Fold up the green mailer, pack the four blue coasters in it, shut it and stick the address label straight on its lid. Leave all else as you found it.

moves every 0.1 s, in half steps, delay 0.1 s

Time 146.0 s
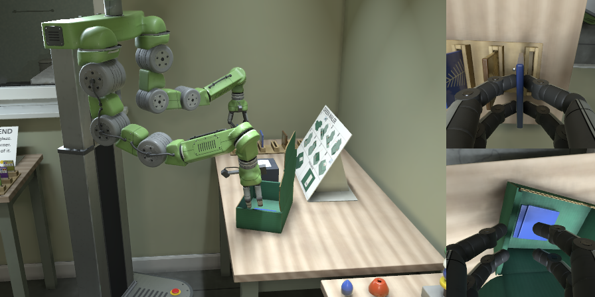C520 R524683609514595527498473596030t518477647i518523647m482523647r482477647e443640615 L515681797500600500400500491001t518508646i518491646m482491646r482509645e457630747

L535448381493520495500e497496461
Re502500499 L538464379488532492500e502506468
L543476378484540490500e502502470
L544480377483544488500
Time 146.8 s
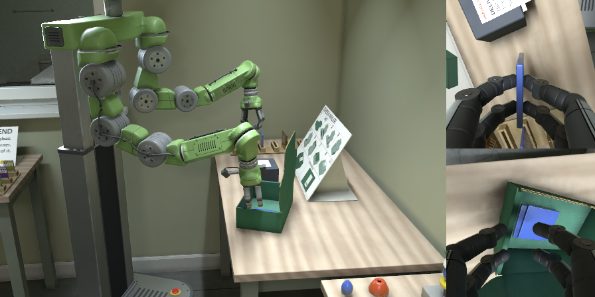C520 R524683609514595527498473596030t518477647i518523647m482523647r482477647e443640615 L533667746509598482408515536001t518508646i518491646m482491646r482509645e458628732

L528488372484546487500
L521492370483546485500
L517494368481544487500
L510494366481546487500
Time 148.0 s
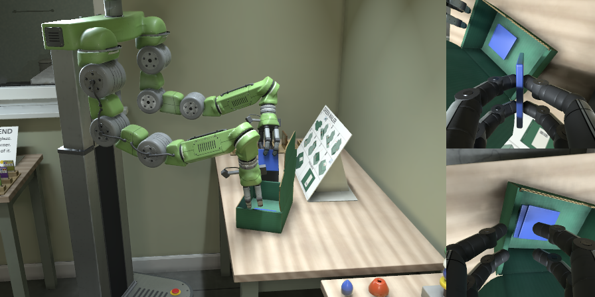C520 R524683609514595527498473596030t518477647i518523647m482523647r482477647e443640615 L541667669498585447476551583001t518508646i518491646m482491646r482509645e468631716

L482546383481548487500
L482554389480548485500
L482560399479544486500
L484568423472528494500
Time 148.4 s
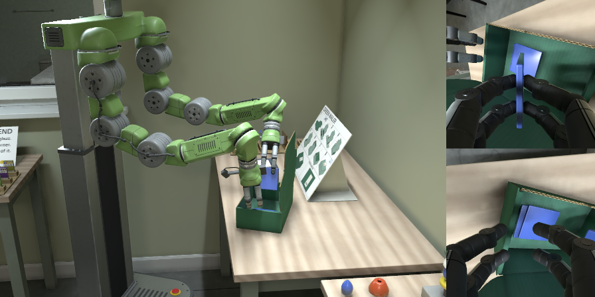C520 R524683609514595527498473596030t518477647i518523647m482523647r482477647e443641615 L538676645486579440509561579001t518508646i518491646m482491646r482509645e474635708

L488572450466510502500
L490566475473502504500
L494550489484500503500
L496526495493498501500
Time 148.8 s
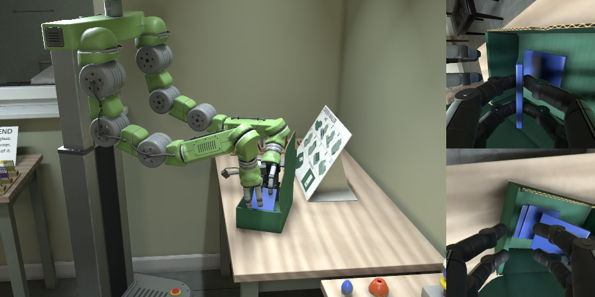C520 R524683609514595527498473596030t518477647i518523647m482523647r482477647e443641615 L535691633478566428519575563001t518508646i518491646m482491646r482509645e477641705

L499508498
hold
hold
L498502504503500497500t500483491i500526485m500525485r500476487
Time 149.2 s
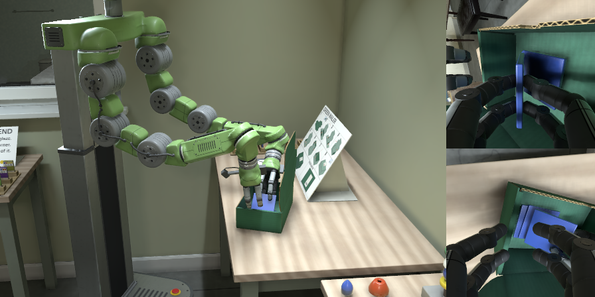C520 R524683609514595527498473596030t518477647i518523647m482523647r482477647e443640615 L535693632478564427518577562001t518508646i518491646m482491646r482509645e477642705

L501508507507500497500t500494497i500510496m500509496r500491496
L499510508513500497500t500501500i500499500m500499500r500501500
L500510510517500496500t500501500m500499500r500501500
L499514506522500492500t500501500i500498500m500498500r500501500
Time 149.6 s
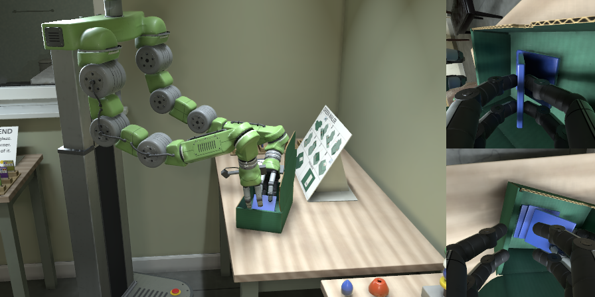C520 R524683609514595527498473596030t518477647i518523647m482523647r482477647e443640615 L535695633480569431519572567004t518510646i518490646m482490646r482511646e476641705

L500516503527500491500t500501499i500498500m500498500r500501499
L497518500529500492500t500505499i500494500m500494500r500505499
L495516497532500492500t500512499i500487500m500487500r500512500
L495512494534500491500t500519499i500482500m500480500r500520500
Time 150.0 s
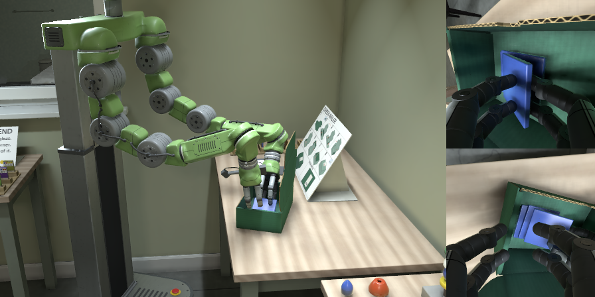C520 R524683609514595527498473596030t518477647i518523647m482523647r482477647e443640615 L536699634483580443522560577010t518513646i518487646m482487646r482513646e476640702

L497506493535500489500t500522499i500483500r500519500
L497502497535500489500t500518499i500490500r500510500
L498500501535500489500t500511499m500496500r500503500
L498500504532500489500t500498501
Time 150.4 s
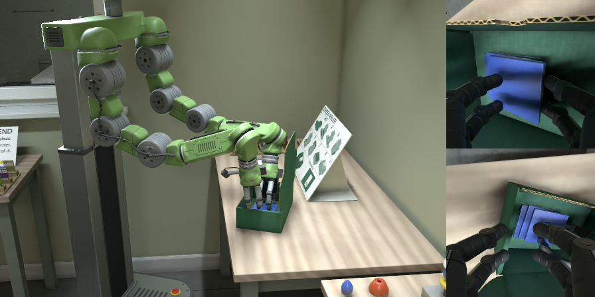C520 R524683609514595527498473596030t518477647i518523647m482523647r482477647e443640615 L535702634490594467526535590054t518539645i518469646m482468646r482534646e476637694

L498500504528500490500t500492501
L499502506522500492500
L501498507515500496500
L500480510
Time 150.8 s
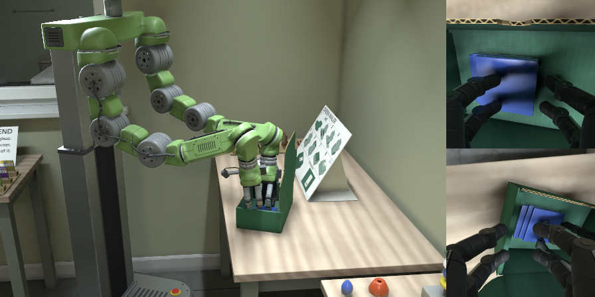C520 R524683609514595527498473596030t518477647i518523647m482523647r482477647e443640615 L536702635496599484528516595049t518533646i518468646m482468646r482533646e476634690

L500462510503500500500
L499468508
hold
L497498503
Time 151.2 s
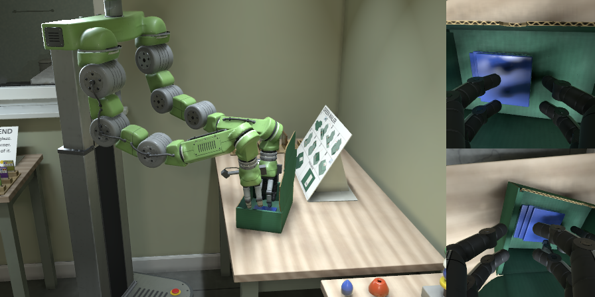C520 R524683609514595527498473596030t518477647i518523647m482523647r482477647e443640615 L536697636496599487528514595048t518533646i518468646m482468646r482533646e476633690

hold
L498492504499500498500t500498500i500502500m500502500r500498500
L499456527498500491500t500492500i500508500m500508500r500492500
L498416555495500484500t500489500i500512500m500511500r500489500
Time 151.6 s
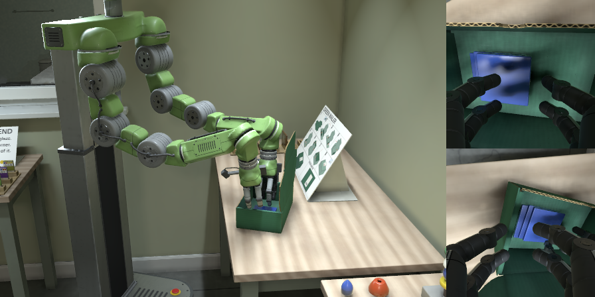C520 R524683609514595527498473596030t518477647i518523647m482523647r482477647e443640615 L536694638498599486528514595044t518530646i518470646m482470646r482531646e474633692

L504400581493500488500t500489500i500511500m500511500r500489500
L511408602493498495500t500498499i500504499m500504499r500496499
L522432616496486501500t500490497i500515495m500515495r500485495
L525460626499472506500t500497501i500502501m500503501r500497501
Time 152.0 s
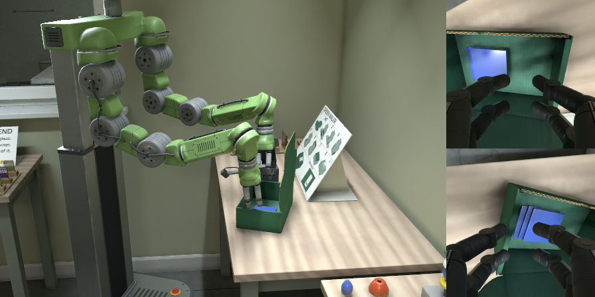C520 R524683609514595527498473596030t518477647i518523647m482523647r482477647e443640615 L539676657505598481525517595023t518521645i518481645m482481645r482520645e469632703

L529482634501460507500t500495499i500507498m500507498r500493498
L527494638502452506500t500488496i500517494m500517494r500483494
L526500641504450505500t500501501i500497501m500497501r500502501
L525500642505448506500r500506503
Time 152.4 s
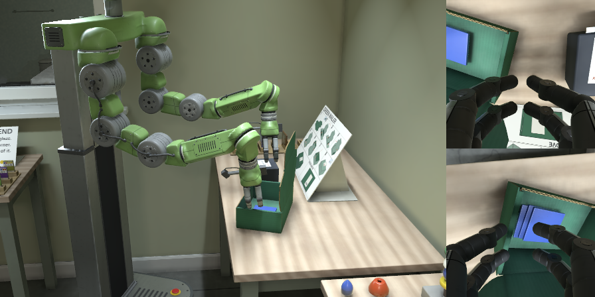C520 R524683609514595527498473596030t518477647i518523647m482523647r482477647e443640615 L544674680506598483499517598001t518511643i518493642m482493642r482508642e468631711

L525500642505448506500
L525502639505450506500
L522502639504450505500
L518500637504450505500
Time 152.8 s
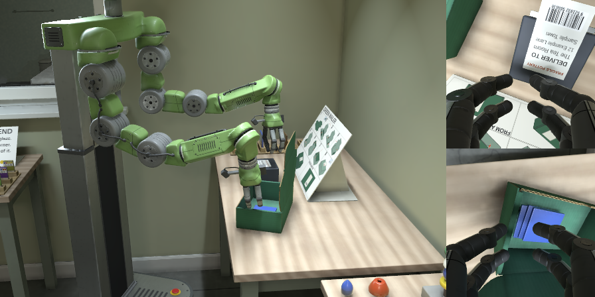C520 R524683609514595527498473596030t518477647i518523647m482523647r482477647e443640615 L550675713507599488459514590019t518518647i518482646m482482646r482517646e470629722

L510500633504448505500
L503500631504450505500
L494502629504450505500
L485502625504450505500
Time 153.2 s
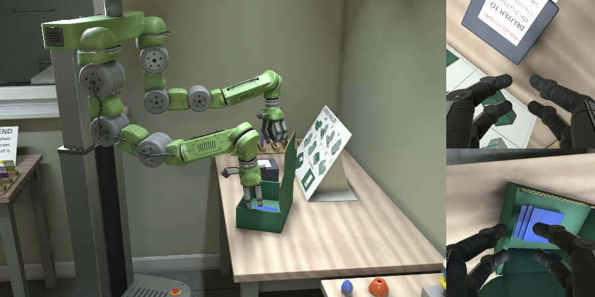C520 R524683609514595527498473596030t518477647i518523647m482523647r482477647e443640615 L552675737506599491433511573019t518518647i518482646m482482646r482517646e472627729

L481502623505450506500
L481500623505450506500
L481500623504450505500
L480502624504450505500
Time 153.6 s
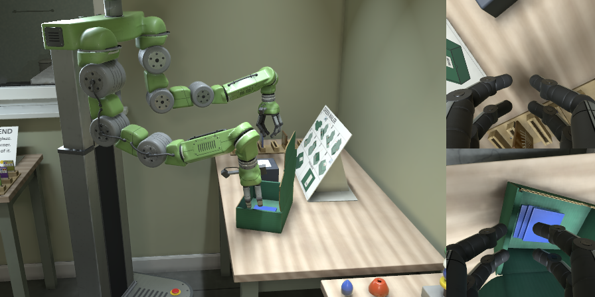C520 R524683609514595527498473596030t518477647i518523647m482523647r482477647e443640615 L548676766504600495409506541019t518518647i518482646m482482646r482518646e474624740

L480502624504450505500
L480500624505450506500
L480500624504450505500
L481500616505454503500
